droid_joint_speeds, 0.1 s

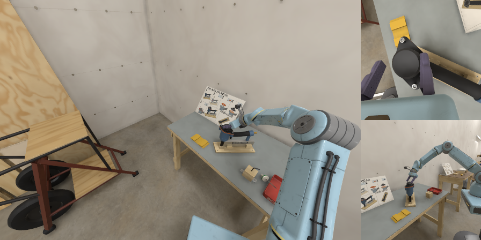R joints 14 46 23 84 29 36 85, 724 103 1051, 40 56 -72, 82 -58 0, 63. Torso joints 583. Camera 21 214 1582, 73 27 -63, 34 -94 0

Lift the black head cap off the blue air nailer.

[0.00, 0.05, 0.02, 0.04, 0.06, -0.09, -0.05, 0.12, -0.003]
